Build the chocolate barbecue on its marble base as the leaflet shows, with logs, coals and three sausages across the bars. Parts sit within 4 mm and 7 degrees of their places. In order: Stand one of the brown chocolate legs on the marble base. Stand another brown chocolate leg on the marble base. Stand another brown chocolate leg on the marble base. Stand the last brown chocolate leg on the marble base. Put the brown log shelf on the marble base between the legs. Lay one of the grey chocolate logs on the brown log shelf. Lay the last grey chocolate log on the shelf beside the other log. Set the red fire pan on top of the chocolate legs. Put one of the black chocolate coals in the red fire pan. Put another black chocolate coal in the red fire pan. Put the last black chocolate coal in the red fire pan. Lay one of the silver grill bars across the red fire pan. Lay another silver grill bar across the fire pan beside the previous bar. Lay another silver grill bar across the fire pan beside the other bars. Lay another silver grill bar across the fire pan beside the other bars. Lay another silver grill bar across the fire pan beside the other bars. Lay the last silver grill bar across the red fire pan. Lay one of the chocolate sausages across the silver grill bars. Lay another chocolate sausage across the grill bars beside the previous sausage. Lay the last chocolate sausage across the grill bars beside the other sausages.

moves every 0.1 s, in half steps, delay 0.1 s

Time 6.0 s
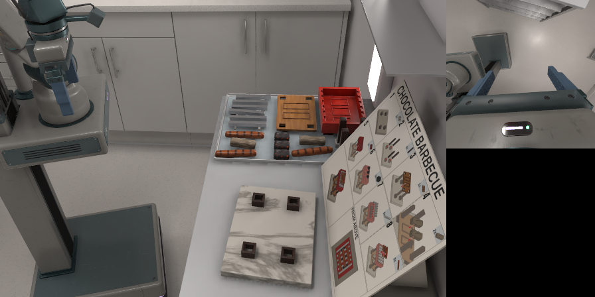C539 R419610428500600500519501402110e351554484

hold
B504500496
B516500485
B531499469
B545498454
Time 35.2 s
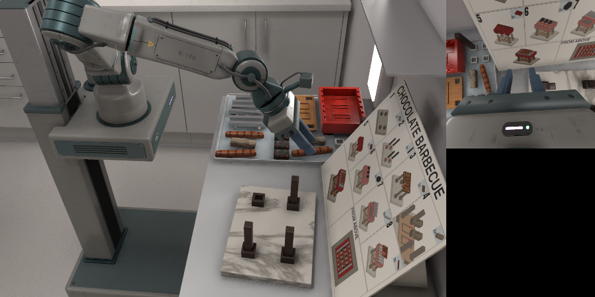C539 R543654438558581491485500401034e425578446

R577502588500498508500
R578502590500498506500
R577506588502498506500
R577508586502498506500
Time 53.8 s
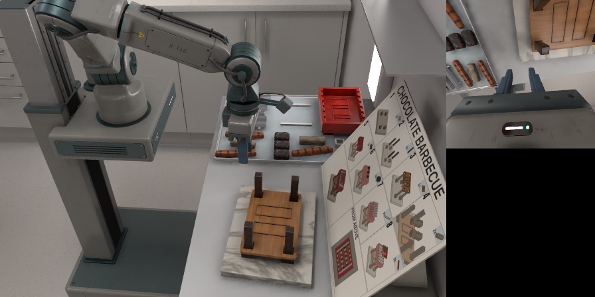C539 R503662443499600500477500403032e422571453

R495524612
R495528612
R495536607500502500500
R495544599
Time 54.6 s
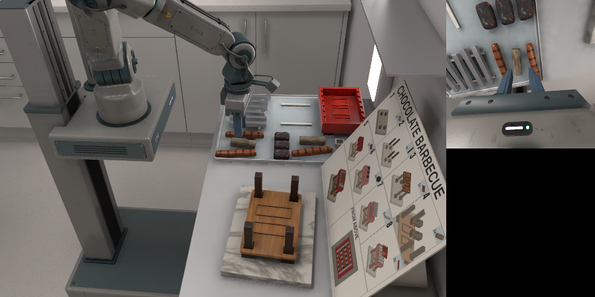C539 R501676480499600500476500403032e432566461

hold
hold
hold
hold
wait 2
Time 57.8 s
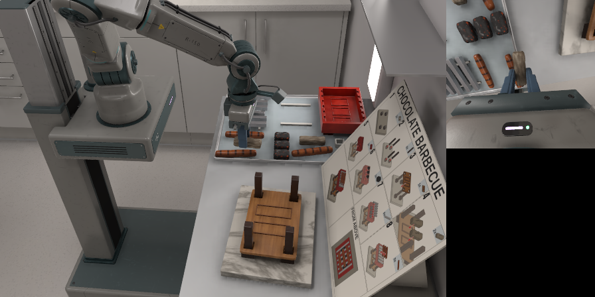C539 R504670461500600501477501403021e428569456

R516454398
R515454398500498500500
R515454400
R515454400498498501500
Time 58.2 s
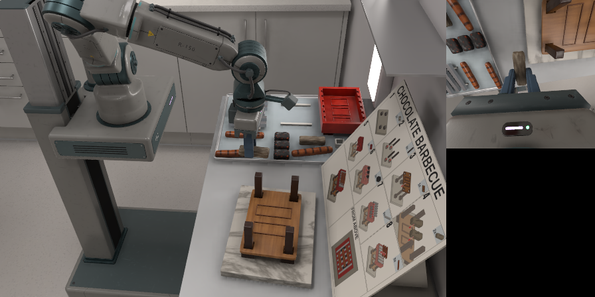C539 R507661440499600501478501403021e424573451

R517454399498498501500
R516458398
R515466394500498500500
R517480393
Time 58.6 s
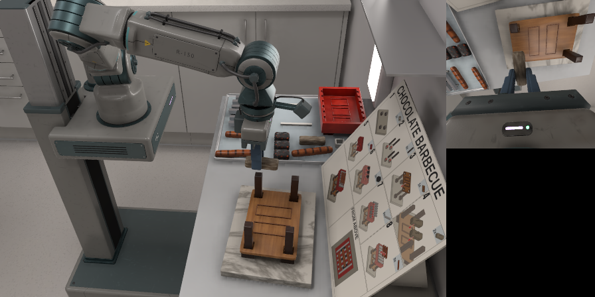C539 R510652419499600501479501402021e427579446

R517506399498498501500
R515532413
R508542441
R504538470
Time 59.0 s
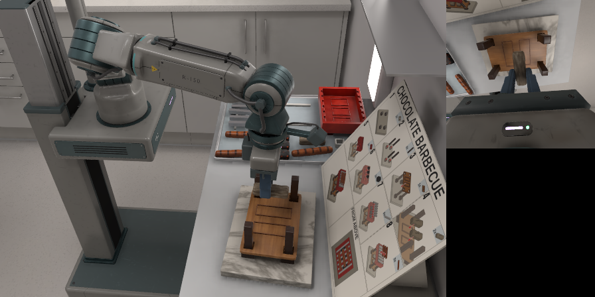C539 R513654399499600501480501402021e435590440

R502522491
hold
hold
hold
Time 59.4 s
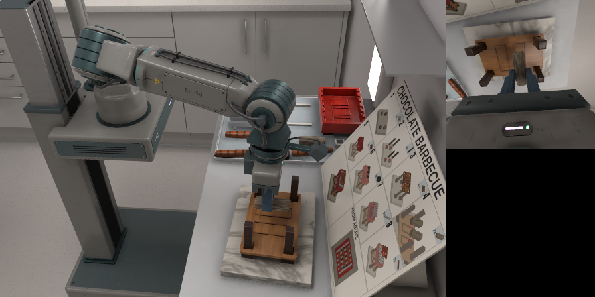C539 R513658397499600501480500402021e436593438

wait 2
R500512500
R500528500
R500546500
R500556500
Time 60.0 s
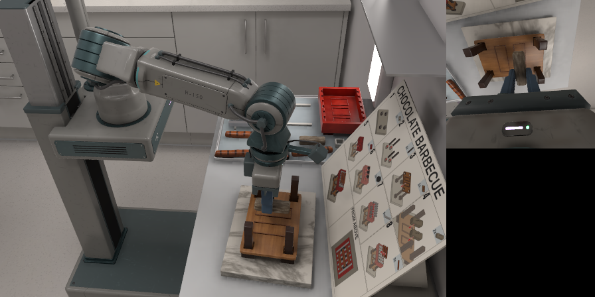C539 R513661397499600501480500402021e436594438

R500558500
R500552500
R500538500
R500526500
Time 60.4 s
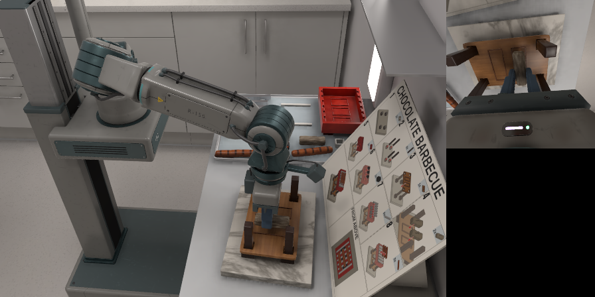C539 R513672397499600501480500402021e436598435

R500514500
R500506500500500500510
hold
hold
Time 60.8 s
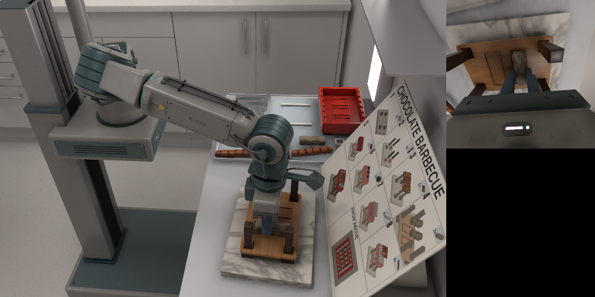C539 R513676397499600501480500402025e436600434

hold
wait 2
R498484501
R500470506
R508460535499498498500
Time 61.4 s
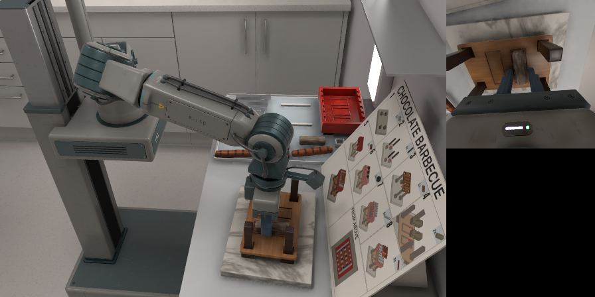C539 R513673397499600501480500402031e436599435

R518462570e499452525
R521474596500496500500e502450529
R523490608501496502505
R523502610
